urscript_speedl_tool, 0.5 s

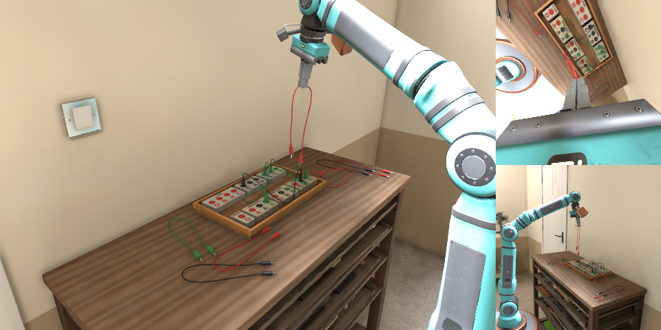R 154 219 1055, -11 98 18, -46 -21 86, 1. Base. Camera 632, -1 41 91, 100 1 0

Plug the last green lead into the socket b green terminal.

speedl(in_tool([0.298, -0.018, 0.008, -0.27, 0.24, 0.26]), a=5)
rq_move(255)
set_base([0.000, 0.000, 0.000])
